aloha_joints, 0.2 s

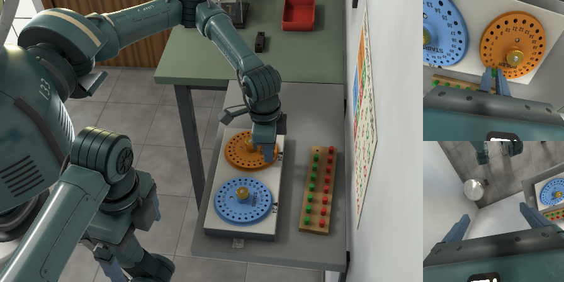R joints 102 34 -79 119 -73 100 -92, 344 -92 247, 0 0 -100, 0 100 0, 110. L joints 74 65 -84 108 -102 82 -125, 436 311 56, 6 1 -100, -19 98 0, 11. Torso joints 414. Base. Camera 653 -405 885, -31 62 -72, 93 36 -9
[1.294, 1.129, -1.474, 1.890, -1.780, 1.428, -2.184, 0.10, 1.773, 0.590, -1.383, 2.077, -1.274, 1.747, -1.613, 1.00, 0.414, 0.000, 0.000, 0.000]

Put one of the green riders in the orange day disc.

[1.294, 1.129, -1.474, 1.890, -1.780, 1.428, -2.184, 0.24, 1.773, 0.590, -1.383, 2.077, -1.274, 1.747, -1.613, 1.00, 0.414, 0.000, 0.000, 0.000]
